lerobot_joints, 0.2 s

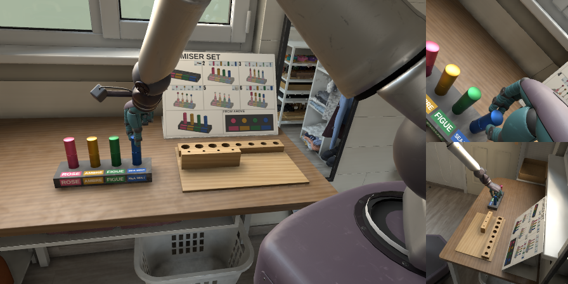R joints -32 52 -20 90 -18 4 45, 656 165 107, 5 0 -100, 100 -4 5, 18, tips 15 30 124, 24 62 125, 6 62 125, -10 43 56, -22 42 51. Torso joints 678. Camera -31 339 479, 76 -45 -47, -48 -87 7
{"j1.pos": -32.5, "j2.pos": 52.2, "j3.pos": -20.4, "j4.pos": 89.7, "j5.pos": -18.4, "j6.pos": 3.7, "j7.pos": 45.3, "grip.pos": 18, "thumb_x.pos": 15.0, "thumb_y.pos": 29.6, "thumb_z.pos": 123.8, "index_x.pos": 23.8, "index_y.pos": 62.1, "index_z.pos": 125.2, "middle_x.pos": 6.4, "middle_y.pos": 62.2, "middle_z.pos": 125.5, "ring_x.pos": -10.0, "ring_y.pos": 42.9, "ring_z.pos": 55.8, "little_x.pos": -22.1, "little_y.pos": 42.0, "little_z.pos": 50.7, "t1.pos": 678.4}

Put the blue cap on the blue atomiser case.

{"j1.pos": -32.3, "j2.pos": 52.2, "j3.pos": -20.3, "j4.pos": 89.5, "j5.pos": -18.5, "j6.pos": 3.8, "j7.pos": 45.2, "grip.pos": 20, "thumb_x.pos": 15.0, "thumb_y.pos": 27.6, "thumb_z.pos": 123.8, "index_x.pos": 23.8, "index_y.pos": 64.1, "index_z.pos": 125.2, "middle_x.pos": 6.4, "middle_y.pos": 64.2, "middle_z.pos": 125.5, "ring_x.pos": -10.4, "ring_y.pos": 42.3, "ring_z.pos": 56.0, "little_x.pos": -21.7, "little_y.pos": 42.0, "little_z.pos": 50.6, "t1.pos": 678.4}
